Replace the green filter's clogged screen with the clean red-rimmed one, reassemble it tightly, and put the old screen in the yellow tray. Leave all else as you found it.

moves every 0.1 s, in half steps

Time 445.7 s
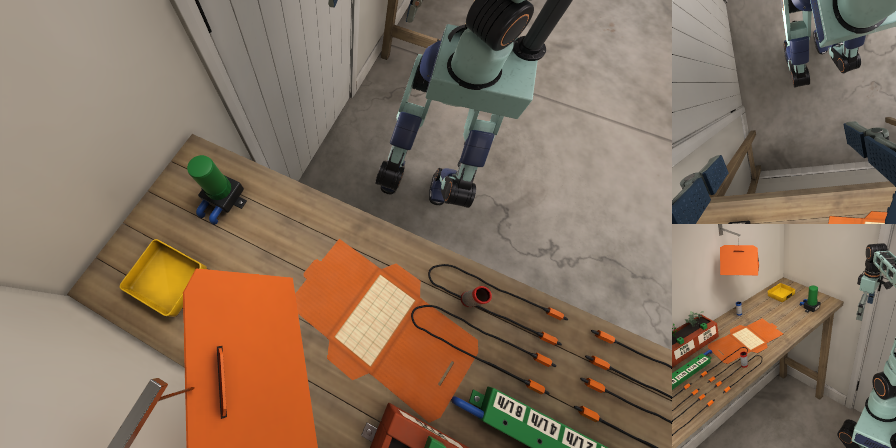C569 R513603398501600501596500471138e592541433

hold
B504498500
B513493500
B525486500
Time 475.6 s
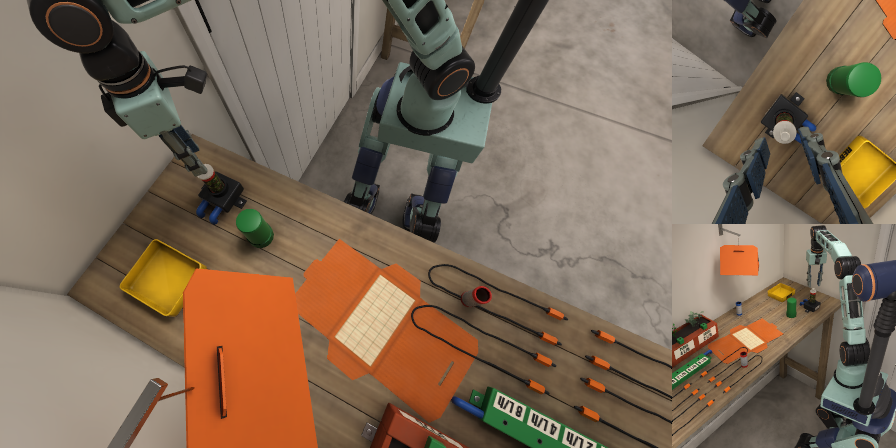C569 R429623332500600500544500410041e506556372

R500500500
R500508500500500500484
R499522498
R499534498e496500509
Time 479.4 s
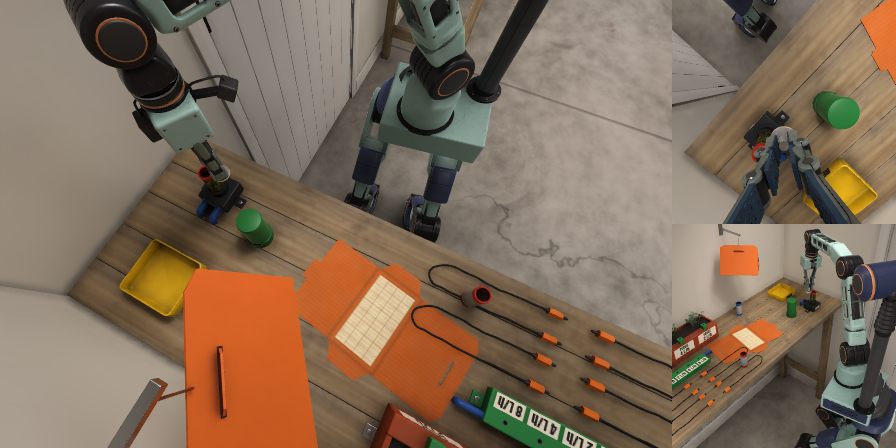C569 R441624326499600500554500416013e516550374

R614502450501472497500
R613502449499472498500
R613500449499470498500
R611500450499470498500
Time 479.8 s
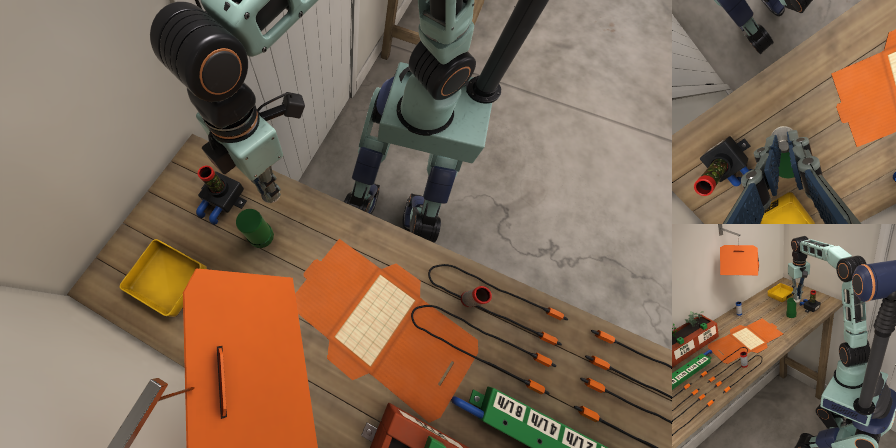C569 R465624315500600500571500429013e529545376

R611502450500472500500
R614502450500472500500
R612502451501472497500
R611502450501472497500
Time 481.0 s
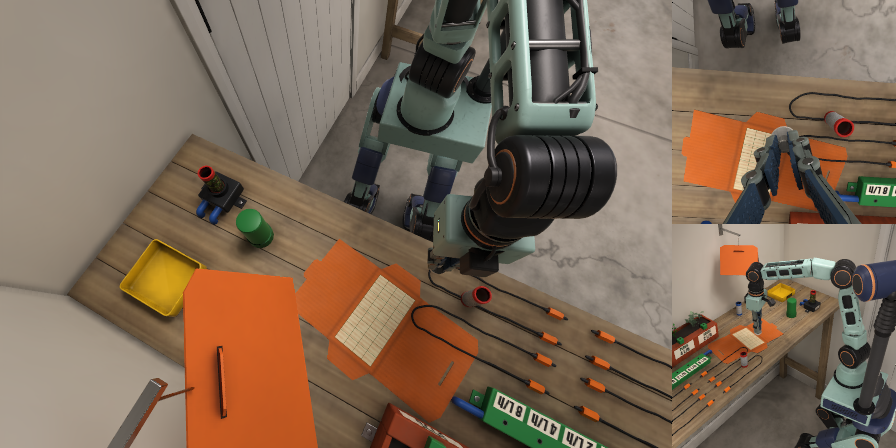C569 R540625283499600501599501488013e542545368

R604502453499474498500
R593504459499476498500
R562512472499484498500
R533518485499492498500
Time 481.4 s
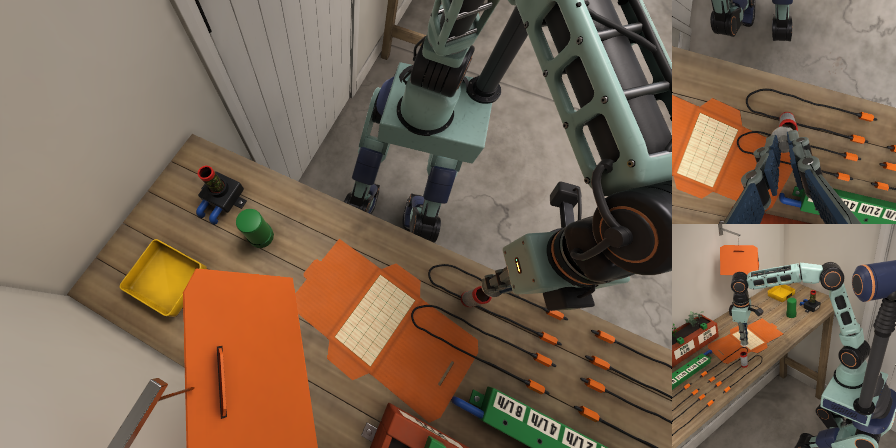C569 R562627273500600501600500508013e542549357

R511512495
hold
hold
hold
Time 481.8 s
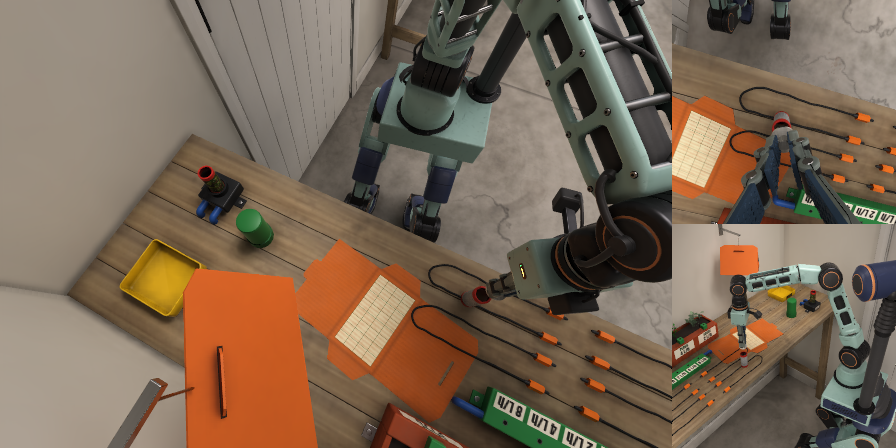C569 R564628272500600500600500509013e542549356

R496520500
R493540499
R496544500
R497538499
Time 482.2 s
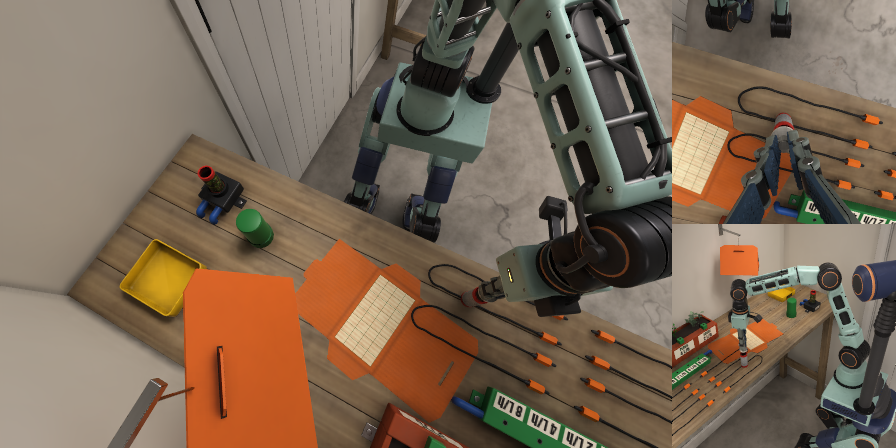C569 R563635272500600501600500509013e541550355

R500530500
R500522500
R500518500
R498522501
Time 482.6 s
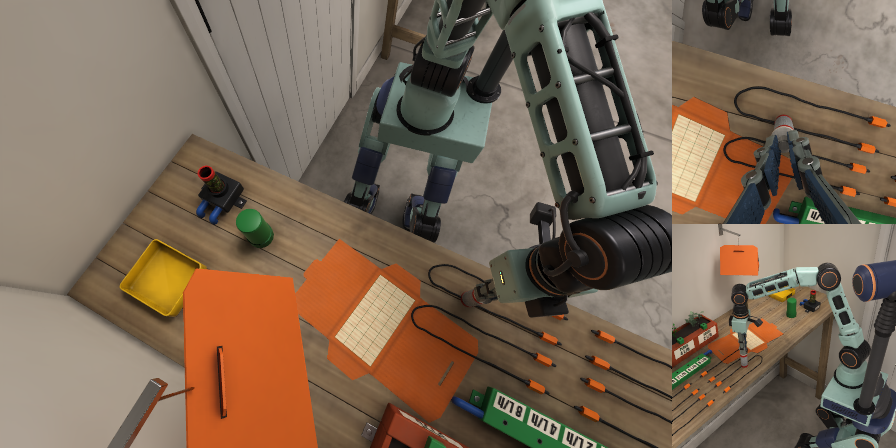C569 R563639272500600500600500509013e541550354

R498528501
R498532501
R498532501
hold
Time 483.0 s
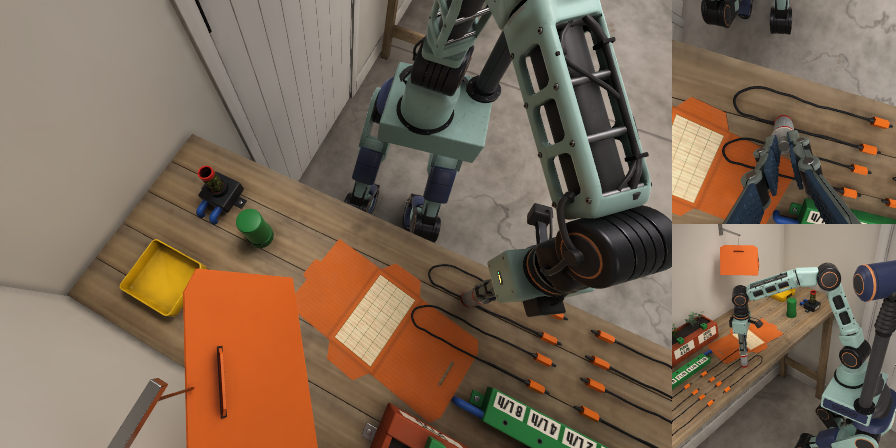C569 R563640272500600499600500509013e541550354

hold
hold
R498514501
R500502500
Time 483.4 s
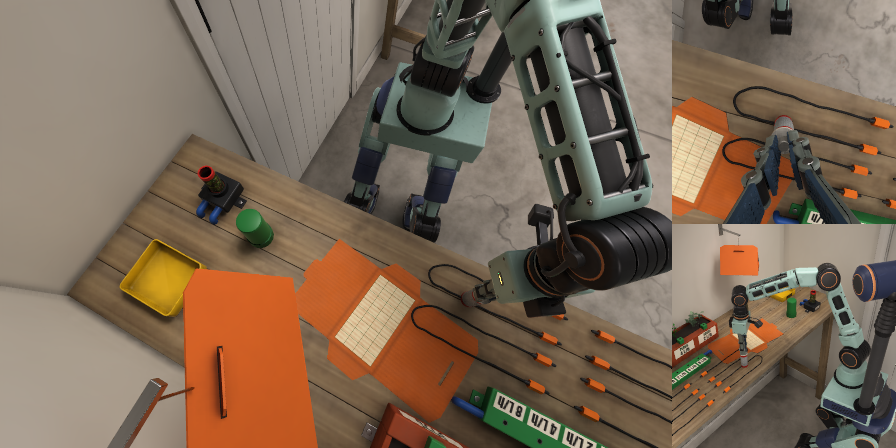C569 R563641272500600500600500509013e541550354

R500500500
R500500500500498500517
hold
R500500500500500500500
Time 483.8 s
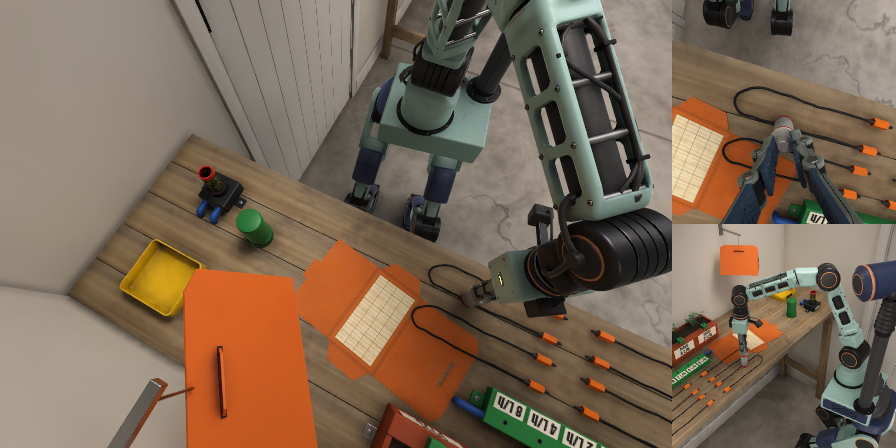C569 R563640272500600500600500510025e541550354

hold
hold
hold
R500498500
R500482500
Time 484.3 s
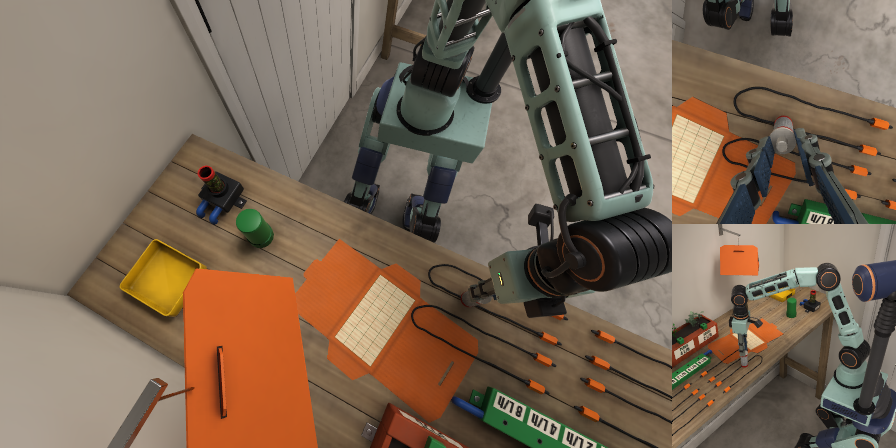C569 R563640272500600500600500510030e541550354

R496460502
R480442508498506501500
R456438520496512500525
R424456532493520499500
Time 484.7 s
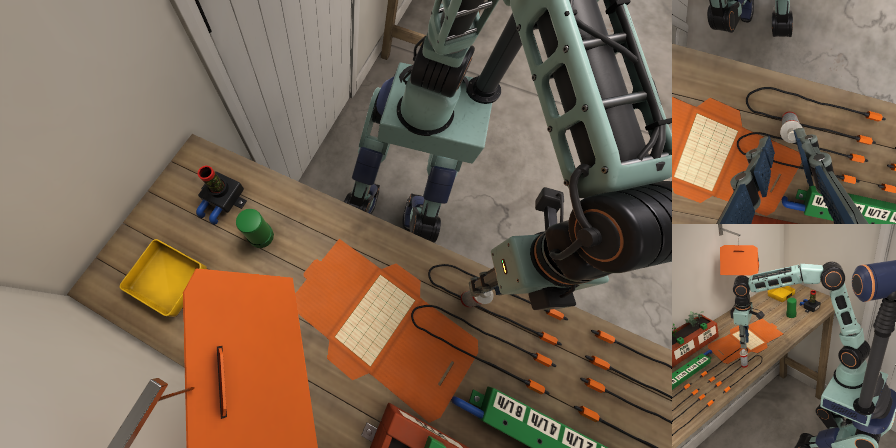C569 R558629274500600498600500505032e542547361

R401484544493526499500
R388498549492528502500
R385500552492528502500
R389500550492528502500
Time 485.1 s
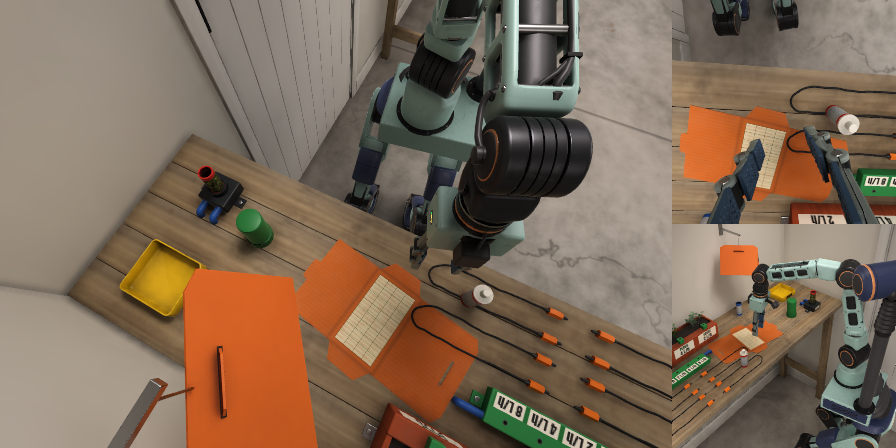C569 R538627283499600492599500487055e545543376

R387500551492530502500
R389500550493530504500
R389500550492530506500
R389500550492528506500
